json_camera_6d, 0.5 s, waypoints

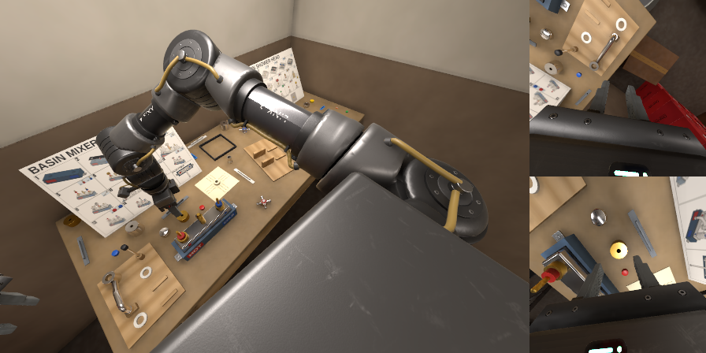R -311 104 611, 1 61 79, -54 -66 52, 54. L -456 253 324, -1 61 79, -25 77 -59, 31. Base. Camera 643, 0 -61 -79
{"right": {"position": [-0.311, 0.104, 0.611], "rotation": [-0.843, 0.428, -0.326, -0.538, -0.664, 0.520], "gripper": 0.054}, "left": {"position": [-0.456, 0.253, 0.324], "rotation": [0.968, 0.203, -0.149, -0.252, 0.766, -0.592], "gripper": 0.031}, "base": [0.000, 0.000, 0.000]}

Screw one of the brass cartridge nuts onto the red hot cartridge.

{"right": {"position": [-0.314, 0.152, 0.675], "rotation": [-0.827, 0.444, -0.345, -0.562, -0.653, 0.507], "gripper": 0.054}, "left": {"position": [-0.455, 0.252, 0.324], "rotation": [0.968, 0.203, -0.149, -0.252, 0.766, -0.592], "gripper": 0.031}, "base": [0.000, 0.000, 0.000]}
